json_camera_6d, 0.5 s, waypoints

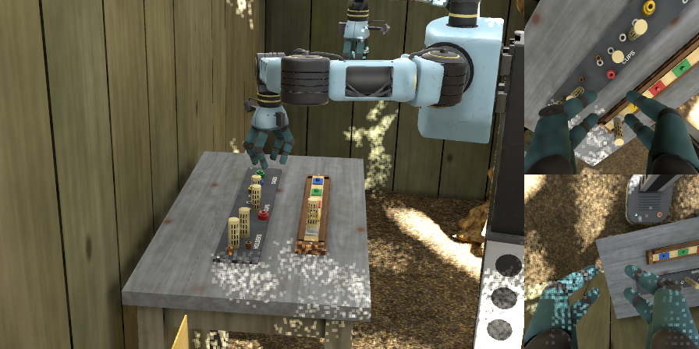R 268 -311 2096, -1 94 34, -31 32 -89, 34, tips 19 -25 131, 19 25 131, -19 25 131, -19 -25 131. L 17 -37 1729, -1 94 35, 79 -21 57, 37, tips 19 27 131, 19 -27 131, -19 -27 131, -19 27 131. Base. Camera 734, 1 -94 -35
{"right": {"position": [0.268, -0.311, 2.096], "rotation": [0.950, 0.117, -0.289, -0.312, 0.324, -0.893], "gripper": 0.034, "thumb": [0.019, -0.025, 0.131], "index": [0.019, 0.025, 0.131], "middle": [-0.019, 0.025, 0.131], "ring": [-0.019, -0.025, 0.131]}, "left": {"position": [0.017, -0.037, 1.729], "rotation": [-0.611, -0.283, 0.740, 0.792, -0.207, 0.575], "gripper": 0.037, "thumb": [0.019, 0.027, 0.131], "index": [0.019, -0.027, 0.131], "middle": [-0.019, -0.027, 0.131], "ring": [-0.019, 0.027, 0.131]}, "base": [0.000, 0.000, 0.000]}

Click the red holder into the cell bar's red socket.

{"right": {"position": [0.268, -0.311, 2.096], "rotation": [0.950, 0.118, -0.289, -0.312, 0.325, -0.893], "gripper": 0.034, "thumb": [0.019, -0.025, 0.131], "index": [0.019, 0.025, 0.132], "middle": [-0.019, 0.025, 0.132], "ring": [-0.019, -0.025, 0.132]}, "left": {"position": [0.015, 0.036, 1.754], "rotation": [-0.611, -0.282, 0.740, 0.792, -0.208, 0.574], "gripper": 0.035, "thumb": [0.019, 0.026, 0.131], "index": [0.019, -0.026, 0.131], "middle": [-0.019, -0.026, 0.131], "ring": [-0.019, 0.026, 0.131]}, "base": [0.000, 0.000, 0.000]}
